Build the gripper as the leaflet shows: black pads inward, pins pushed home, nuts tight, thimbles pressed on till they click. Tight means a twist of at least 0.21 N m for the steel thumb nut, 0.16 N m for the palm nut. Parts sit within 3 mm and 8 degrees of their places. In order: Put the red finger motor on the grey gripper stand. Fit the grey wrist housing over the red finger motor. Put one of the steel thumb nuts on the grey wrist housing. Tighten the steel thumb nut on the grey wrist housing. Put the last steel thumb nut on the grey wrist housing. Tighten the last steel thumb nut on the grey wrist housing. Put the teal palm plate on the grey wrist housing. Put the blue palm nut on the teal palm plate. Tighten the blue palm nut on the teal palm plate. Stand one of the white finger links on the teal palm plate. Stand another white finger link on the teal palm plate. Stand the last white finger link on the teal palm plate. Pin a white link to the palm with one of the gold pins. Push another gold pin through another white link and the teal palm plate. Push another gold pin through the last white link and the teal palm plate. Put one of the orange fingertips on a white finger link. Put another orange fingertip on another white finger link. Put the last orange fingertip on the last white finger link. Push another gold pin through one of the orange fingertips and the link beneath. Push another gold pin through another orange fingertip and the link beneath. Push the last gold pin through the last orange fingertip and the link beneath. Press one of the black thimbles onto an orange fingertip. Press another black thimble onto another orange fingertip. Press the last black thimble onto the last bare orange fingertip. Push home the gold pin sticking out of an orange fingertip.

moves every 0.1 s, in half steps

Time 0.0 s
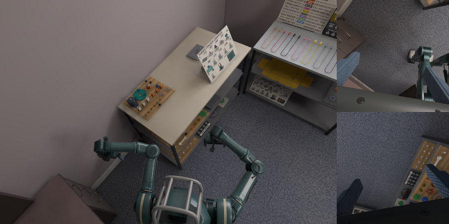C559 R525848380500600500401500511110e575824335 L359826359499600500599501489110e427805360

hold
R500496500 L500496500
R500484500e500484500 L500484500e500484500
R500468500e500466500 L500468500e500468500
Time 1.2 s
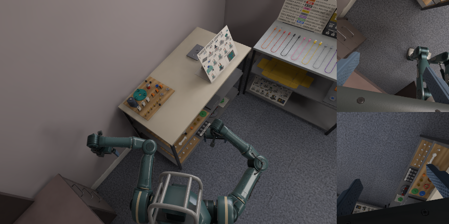C559 R525827380500600500401500511110e575805335 L359805359499600500599501489110e427786360

R500466500e500464500 L500464500e500464500
R500472500e502468500 L500470500e502468502
R500484500e504476497 L500484500e502478502
hold
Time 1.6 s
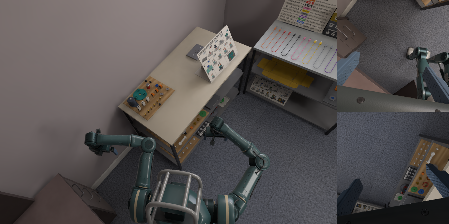C559 R525822380500600500401500511110e575798335 L359800359499600500599501489110e427779360

hold
hold
hold
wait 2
B500498502
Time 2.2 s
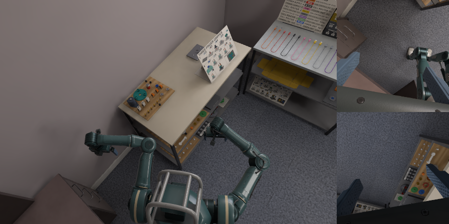C559 R525822380500600500401500511110e575798335 L359800359499600500599501489110e427779360

B500497504
B500495506
B500494508
B500492510
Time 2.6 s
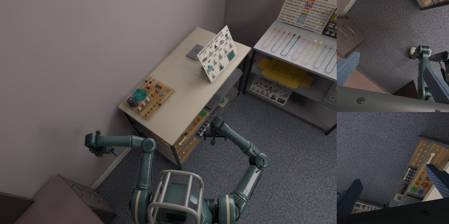C559 R525822381500600500400500510110e576798337 L359800357499600500600501491110e427779359

B501491511
B501489513
B500488515
B500486517
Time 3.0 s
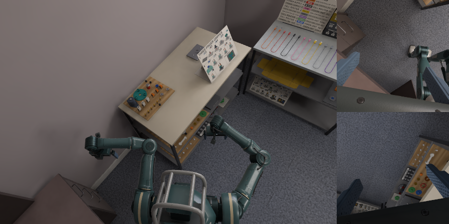C559 R525822383500600500400500506110e578798340 L360800352499600500600501495110e428779357

B501485519
B501484520
B501482522
B501481524
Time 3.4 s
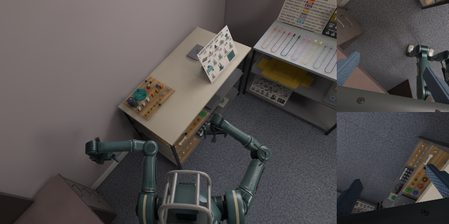C559 R525822385500600500400500500110e580798346 L362800345499600500600501501110e430779354

B501479526
B501478527
B501477529
B501476530
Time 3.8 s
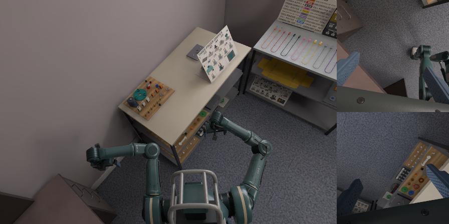C559 R524822389500600500400500492110e583798355 L366800336499600500600501509110e432779350

B501474532
B501473533
B502472535
B502471536
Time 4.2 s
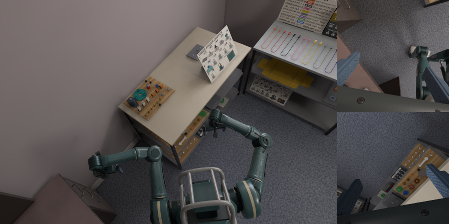C559 R524822393500600500402500482110e585798365 L371800325499600500598501518110e436779346

B502470537
B502469538
B502468540
B502467541
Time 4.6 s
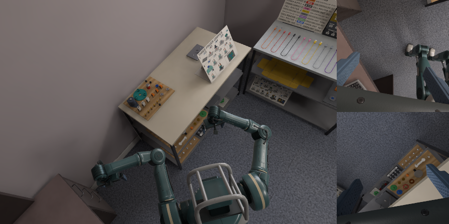C559 R522822398500600500404500471110e586798377 L378800313499600500596501530110e440779341

B502465543
B502465544
B502464544
B502463545
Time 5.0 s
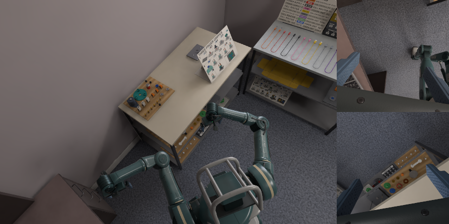C559 R520822404500600500409500459110e586798391 L388800300499600500591501542110e446779337

B503463546
B503462547
B503462548
B502461549
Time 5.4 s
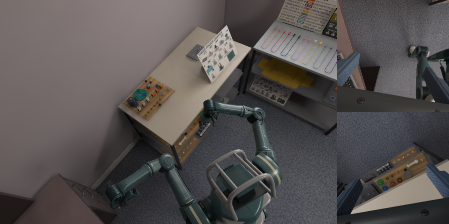C559 R517822409500600500416500446110e584798406 L401800289499600499584501554110e453779333

B503460549
B503459550
B503459551
B503459551
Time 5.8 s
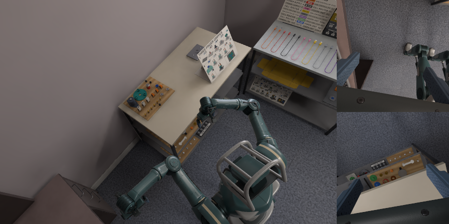C559 R512822415500600500425500434110e579798421 L416800278499600499575501566110e461779329

B503459551
B503459551
B503459552
B503458552
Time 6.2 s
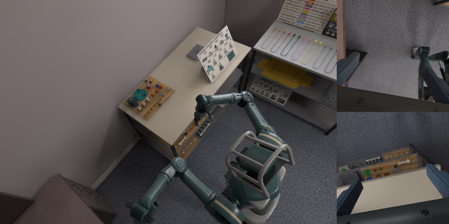C559 R507822419500600500435500424110e572798436 L432800270499600499564501577110e469779327

B503458552
B503458552
B503458552
B503458552
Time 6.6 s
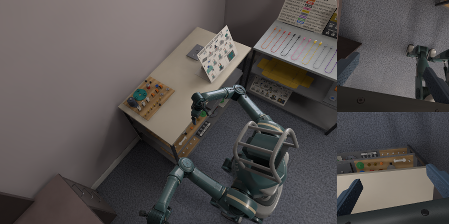C559 R501822423500600500448500415110e563798450 L451800264500600499552501586110e478779326

B503458552
B503458552
B503459551
B503459551
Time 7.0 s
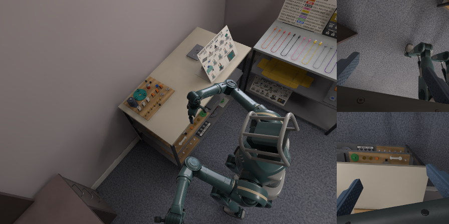C559 R495822426500600500462500408110e552798462 L469800261500600499538501593110e487779327

B503459551
B503459550
B502460549
B502461549
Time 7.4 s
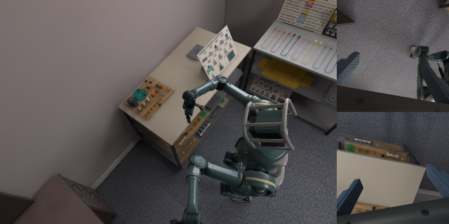C559 R488822428501600500476500403110e539798472 L488800261500600499524501597110e495779329

B503462549
B503462548
B503462547
B502463546
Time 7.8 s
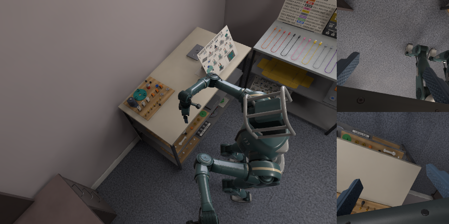C559 R481822429500600500490500400110e526798480 L505800263500600499509501600110e503779331

B502464545
B502465543
B502465542
B502466542
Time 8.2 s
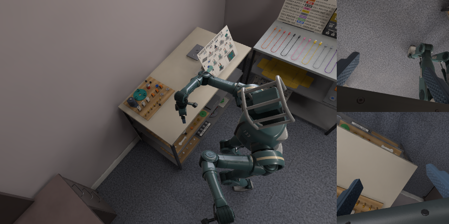C559 R476822429500600500503500400110e513798485 L520800268500600499496501600110e509779335

B502467541
B502468539
B502469538
B502471537
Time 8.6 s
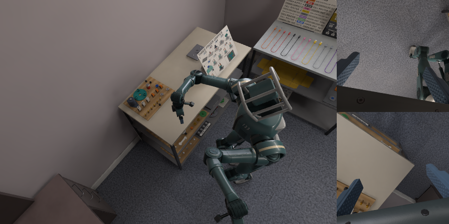C559 R470822428500600500515500401110e500798489 L534800274500600499485501599110e515779339

B502472535
B501473534
B501474533
B501475531
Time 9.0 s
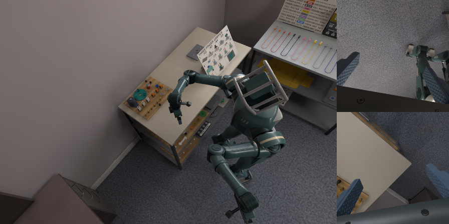C559 R466822427500600500524500403110e490798490 L544800279500600499476501597110e519779343

B501476529
B501477528
B501479527
B501480525
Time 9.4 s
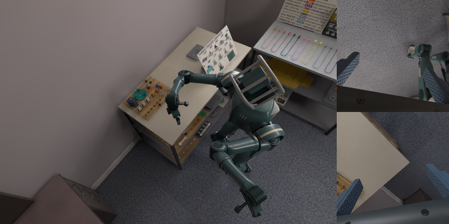C559 R462822426500600500533500406110e480798490 L553800286500600499466501594110e522779346

B501481523
B501483521
B501485519
B501486517
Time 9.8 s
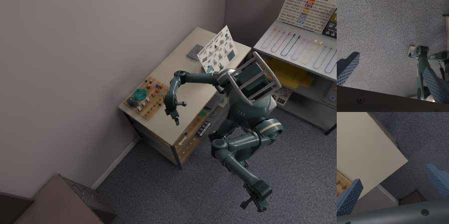C559 R460822425500600500539500408110e474798490 L559800290500600499461501592110e525779349

B500487516
B500488514
B500490512
B501492510
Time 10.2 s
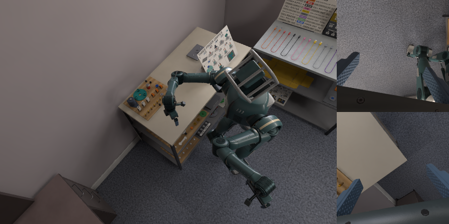C559 R458822424500600500543500410110e469798490 L563800294500600499457501590110e526779351

B501493509
B500494507
B500496505
hold
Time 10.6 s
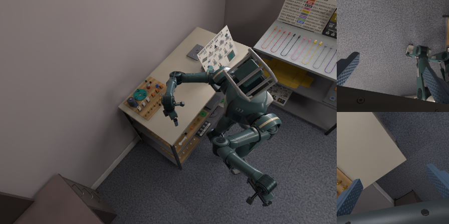C559 R457822423500600500545500411110e467798490 L565800296501600499455501589110e527779352

hold
hold
hold
hold
E490501
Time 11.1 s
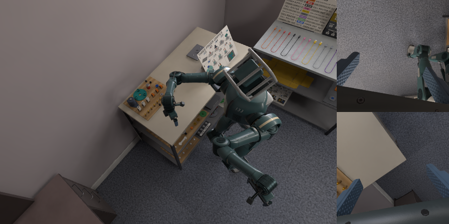C559 R457822423500600500545500411110e466798490 L565800296501600499455501589110e527779352

E465502
E431503
E399505
E382506
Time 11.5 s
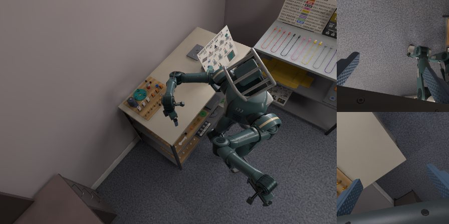C559 R457822423500600500545500411110e466798490 L565800296501600499455501589110e527779352

E383506
E403505
E437503
hold
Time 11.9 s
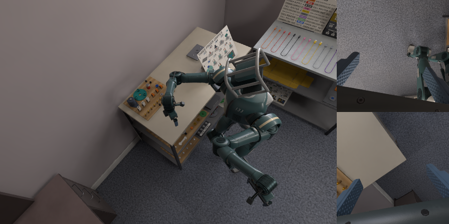C559 R457822423500600500545500411110e466798490 L565800296501600499455501589110e527779352

hold
hold
hold
hold
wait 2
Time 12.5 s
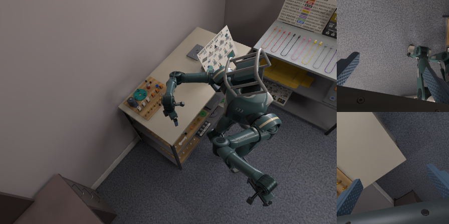C559 R457822423500600500545500411110e466798490 L565800296501600499455501589110e527779352

R492504502498504501500
R472512511496512499500
R441524526492524501500
R410538546489536504500
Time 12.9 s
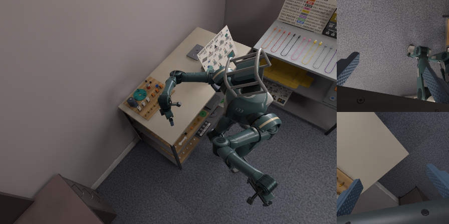C559 R448826427500600496534497406110e467800493 L565800296501600499455501589110e527779352

R381552575487548506500
R360562611487558511500
R348570653491564518500
R348574697497568524500
